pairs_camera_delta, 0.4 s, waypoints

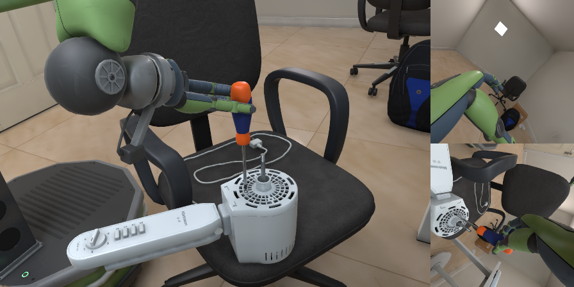R 50 -64 522, 95 7 32, -29 -25 92, 21, tips 28 48 145, 23 88 145, 6 79 147. L -295 -662 1096, 98 21 0, -13 62 -77, 118, tips 15 27 141, 23 -110 144, 6 -110 144. Camera 987, -10 -85 -52

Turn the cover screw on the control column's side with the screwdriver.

R: position x=-14 y=-3 z=-4 rotation rx=+3.5 ry=+32.3 rz=+19.2 grip=-15 thumb thumb_x=+0 thumb_y=+38 thumb_z=-14 index index_x=+0 index_y=-25 index_z=-4 middle middle_x=+0 middle_y=-16 middle_z=-5 | L: position x=-1 y=+0 z=+1
